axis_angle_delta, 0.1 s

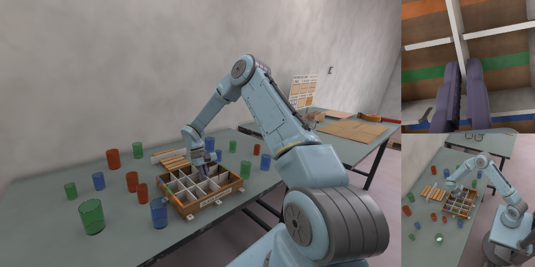R 503 -68 41, -45 -1 -89, -1 100 0, 7. Base. Camera -4 315 476, 76 -54 -35, -58 -82 1

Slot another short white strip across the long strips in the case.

position: 0.0 0.0 0.0; rotation: 0.65 -0.75 -0.09 0.6; gripper: 1.8
